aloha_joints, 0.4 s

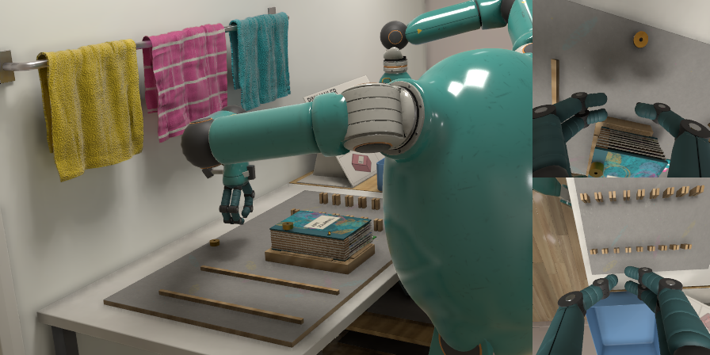R joints 109 74 -98 103 -71 78 -154, 457 -266 225, 0 1 -100, 94 34 0, 8, tips 0 -13 145, 12 13 147, -12 12 146. L joints 76 48 -66 83 -99 88 -9, 521 186 86, 0 1 -100, 52 -85 -1, 34, tips 0 26 129, 12 -25 131, -12 -25 131. Torso joints 483. Base. Camera -927 1153 655, 78 -57 -26, -60 -80 -7
[1.330, 0.842, -1.144, 1.457, -1.726, 1.529, -0.150, 0.27, 0.000, 0.026, 0.129, 0.012, -0.025, 0.131, -0.012, -0.025, 0.131, 1.910, 1.300, -1.702, 1.791, -1.241, 1.365, -2.688, 0.07, 0.000, -0.013, 0.145, 0.012, 0.013, 0.147, -0.012, 0.012, 0.146, 0.483, 0.000, 0.000, 0.000]

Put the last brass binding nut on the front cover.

[1.333, 0.758, -1.122, 1.245, -1.759, 1.520, 0.448, 0.26, 0.000, 0.026, 0.129, 0.012, -0.026, 0.131, -0.012, -0.025, 0.131, 1.910, 1.300, -1.702, 1.790, -1.240, 1.365, -2.688, 0.07, 0.000, -0.014, 0.145, 0.012, 0.012, 0.147, -0.012, 0.012, 0.147, 0.483, 0.000, 0.000, 0.000]
